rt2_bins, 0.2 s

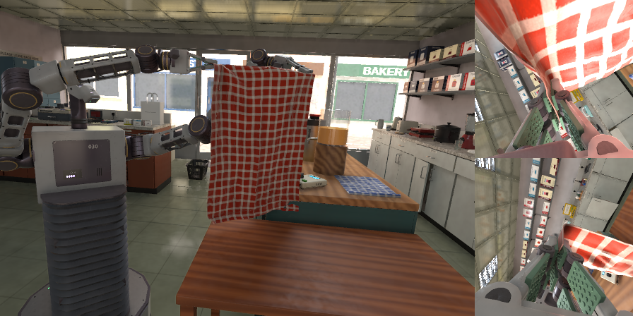R 501 392 1404, 51 86 -2, -5 1 -100, 2. L 604 762 1404, 93 29 -24, -27 7 -96, 2. Camera 1437 -129 1295, -80 56 -21, 56 83 5

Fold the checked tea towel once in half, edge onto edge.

0 122 139 130 127 120 126 255 135 136 130 129 125 124 254
